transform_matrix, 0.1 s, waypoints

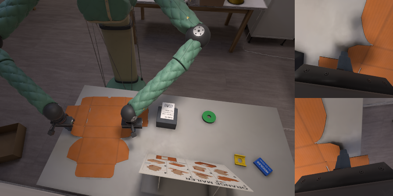R 821 -156 30, 0 -1 -100, 2 -100 1, 0. L 816 236 30, 0 1 -100, 2 -100 -1, 0. Base. Camera 1217 360 959, -57 -5 -82, -5 100 -3
right matrix: 1.000 0.015 -0.001 0.821 0.015 -1.000 -0.011 -0.156 -0.001 0.011 -1.000 0.030; gripper: 0.000
left matrix: 1.000 0.015 -0.001 0.816 0.015 -1.000 0.008 0.236 -0.001 -0.008 -1.000 0.030; gripper: 0.000
base: 0.000 0.000 0.000

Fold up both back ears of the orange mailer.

right matrix: 1.000 0.017 -0.002 0.821 0.017 -1.000 0.000 -0.170 -0.002 0.000 -1.000 0.030; gripper: 0.001
left matrix: 1.000 0.012 -0.004 0.817 0.012 -1.000 -0.006 0.211 -0.004 0.006 -1.000 0.030
base: 0.000 -0.001 0.000
